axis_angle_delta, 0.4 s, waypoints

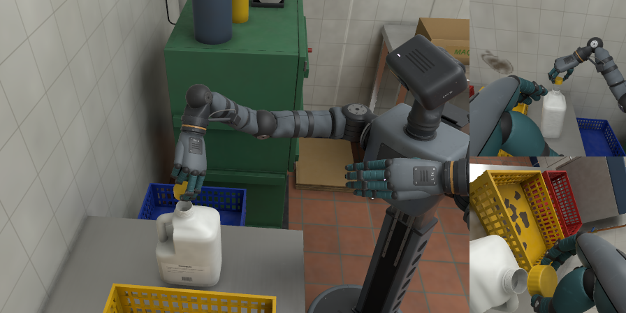R 591 -278 326, 37 -17 -91, 43 91 0, 40, tips 15 19 124, 23 74 125, 6 75 126, -10 43 56, -22 42 51. L 343 60 472, -15 -73 -66, -87 41 -26, 96, tips 15 12 123, 21 -106 124, 4 -106 125, -13 -107 122, -28 -104 102. Camera 977 388 1073, -48 -59 -65, -77 64 -1

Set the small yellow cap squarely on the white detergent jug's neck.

right position: -0.7 -0.2 -2.0; rotation: 0.18 -0.94 0.28 11.5; gripper: 2.5; thumb: 0.1 2.2 -0.5; index: -0.1 -1.0 -0.2; middle: 0.0 -1.2 -0.3; ring: 0.0 0.0 0.0; little: 0.0 0.0 0.0
left position: 0.0 0.0 0.0
